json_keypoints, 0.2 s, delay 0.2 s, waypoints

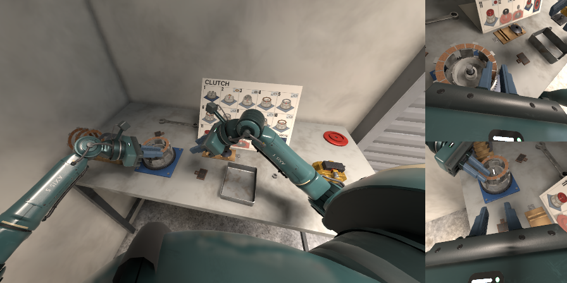R 464 -95 166, 50 58 -65, 76 -65 1, 33. L 543 40 102, 18 -82 -55, -97 -22 2, 17. Base. Head -19 44. Camera 107 -27 534, 68 -24 -69, -33 -94 0
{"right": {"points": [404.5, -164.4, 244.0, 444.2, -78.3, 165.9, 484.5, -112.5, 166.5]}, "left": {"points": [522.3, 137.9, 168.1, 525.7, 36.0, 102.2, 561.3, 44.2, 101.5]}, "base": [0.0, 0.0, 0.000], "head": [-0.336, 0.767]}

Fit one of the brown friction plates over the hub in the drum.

{"right": {"points": [404.7, -164.4, 244.3, 444.2, -78.5, 165.8, 484.5, -112.6, 166.6]}, "left": {"points": [521.8, 137.3, 156.1, 533.6, 37.7, 89.5, 553.1, 42.4, 89.0]}, "head": [-0.335, 0.766]}
